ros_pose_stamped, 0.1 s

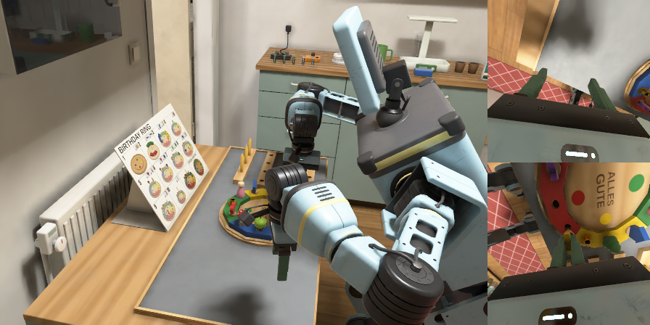R 385 -75 112, 0 0 -100, 100 1 0, 9. L 391 354 150, 0 1 -100, 26 -96 -1, 80. Base. Camera 330 1111 781, 18 -88 -45, -98 -21 3
right_pose: {position: {x: 0.3850, y: -0.0747, z: 0.1123}, orientation: {x: 0.703, y: 0.711, z: -0.002, w: 0.001}}
right_gripper: {position: 0.0091}
left_pose: {position: {x: 0.3906, y: 0.3540, z: 0.1497}, orientation: {x: -0.991, y: -0.134, z: 0.002, w: 0.003}}
left_gripper: {position: 0.0797}
base: {forward: 0.0000, left: 0.0000, turn_left: 0.000}

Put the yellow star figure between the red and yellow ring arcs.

right_pose: {position: {x: 0.3839, y: -0.0698, z: 0.1051}, orientation: {x: 0.703, y: 0.711, z: 0.000, w: -0.001}}
right_gripper: {position: 0.0001}
left_pose: {position: {x: 0.3907, y: 0.3534, z: 0.1499}, orientation: {x: -0.991, y: -0.134, z: 0.002, w: 0.003}}
base: {forward: -0.0001, left: 0.0001, turn_left: 0.000}
